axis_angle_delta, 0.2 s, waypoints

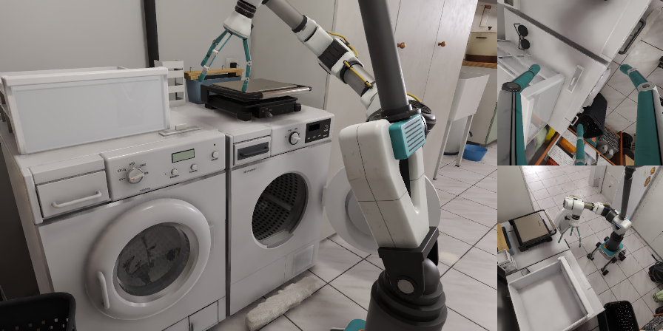R 696 -74 1056, 38 18 -91, -91 27 -32, 175, tips 0 -96 200, 83 48 200, -83 48 200. Camera -99 724 1215, 59 -71 -38, -77 -64 3

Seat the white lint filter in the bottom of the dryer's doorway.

position: 0.0 0.7 -0.3; rotation: -0.95 0.15 0.26 2.3
